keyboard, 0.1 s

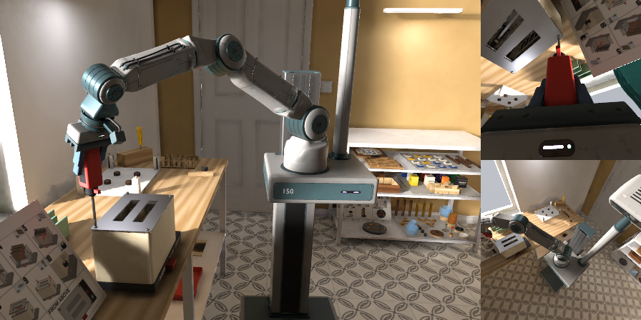R -365 282 869, -34 91 25, -59 0 -81, 42. Base. Camera 623, 0 29 96, 100 -1 0

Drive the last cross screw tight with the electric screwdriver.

> d1 r4 w13 x10
